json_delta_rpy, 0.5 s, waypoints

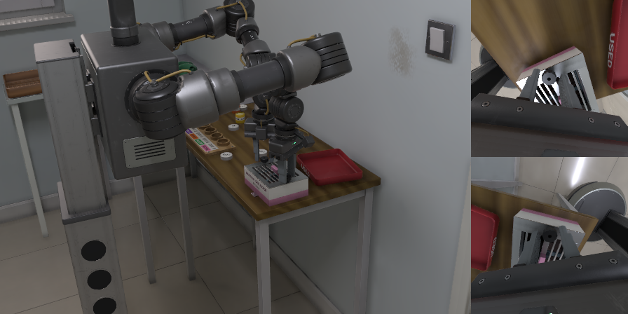R 445 -49 859, 0 0 -100, -84 -54 0, 35. L 433 90 859, 0 0 -100, 83 -56 -1, 35. Base. Camera -133 -1324 1592, 29 86 -43, 94 -34 -5

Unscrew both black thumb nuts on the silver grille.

{"right": {"position": {"x": 0.4, "y": 0.3, "z": -1.3}, "rotation": {"roll": -0.4, "pitch": 0.2, "yaw": -63.7}}, "left": {"position": {"x": 0.1, "y": 0.5, "z": -0.7}, "rotation": {"roll": -0.3, "pitch": -0.1, "yaw": -63.9}}, "base": {"forward": 0.2, "left": 0.0, "turn_left": 0.0}}
